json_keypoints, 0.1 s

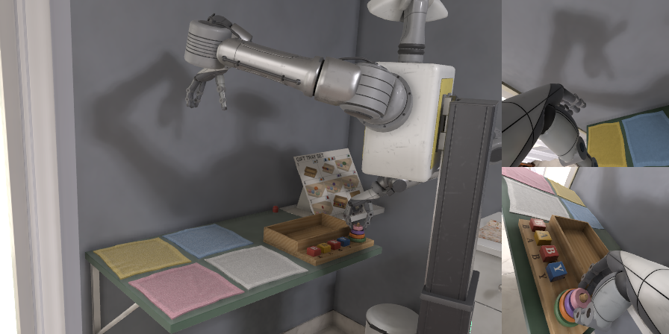R 262 -429 81, 0 0 -100, 97 26 0, 30, tips 14 26 134, 26 72 135, 7 71 135, -11 47 60. L 675 -17 528, 0 0 -100, -100 0 0, 104, tips 9 10 133, 25 -112 135, 6 -113 135, -11 -113 131. Base. Camera -195 1266 669, 47 -86 -22, -87 -49 4
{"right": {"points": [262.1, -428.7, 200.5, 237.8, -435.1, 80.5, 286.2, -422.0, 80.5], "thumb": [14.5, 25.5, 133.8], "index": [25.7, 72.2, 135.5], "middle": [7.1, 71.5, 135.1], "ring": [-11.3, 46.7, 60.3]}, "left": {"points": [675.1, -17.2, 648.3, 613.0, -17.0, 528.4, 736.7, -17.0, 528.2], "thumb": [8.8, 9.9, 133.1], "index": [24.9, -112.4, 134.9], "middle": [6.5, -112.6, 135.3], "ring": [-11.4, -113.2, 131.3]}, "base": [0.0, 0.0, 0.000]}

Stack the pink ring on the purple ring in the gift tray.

{"right": {"points": [262.1, -428.8, 200.5, 237.3, -435.3, 80.6, 286.6, -422.0, 80.5], "thumb": [14.5, 24.6, 133.8], "index": [25.6, 73.0, 135.5], "middle": [7.1, 72.3, 135.0], "ring": [-11.0, 46.5, 60.0]}, "left": {"points": [675.0, -17.2, 648.4, 613.0, -17.0, 528.5, 736.7, -17.1, 528.3]}, "base": [-0.2, 0.0, 0.000]}
